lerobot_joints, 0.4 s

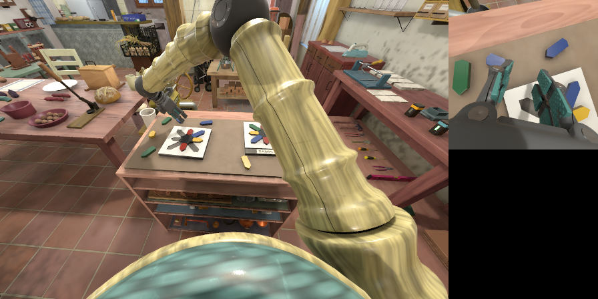R joints 125 -11 39 73 117 68 112, 873 123 98, 33 -38 -86, -74 -67 1, 46. Torso joints 542. Head -9 45. Camera 130 -13 553, 70 -11 -71, -15 -99 0
{"j1.pos": 124.9, "j2.pos": -11.0, "j3.pos": 39.2, "j4.pos": 73.2, "j5.pos": 116.6, "j6.pos": 67.7, "j7.pos": 111.6, "grip.pos": 41, "t1.pos": 542.3, "pan.pos": -8.7, "tilt.pos": 45.2}

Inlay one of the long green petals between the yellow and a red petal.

{"j1.pos": 116.9, "j2.pos": -16.2, "j3.pos": 40.6, "j4.pos": 56.5, "j5.pos": 114.1, "j6.pos": 68.1, "j7.pos": 98.6, "grip.pos": 41, "t1.pos": 542.3, "pan.pos": -8.7, "tilt.pos": 45.2}
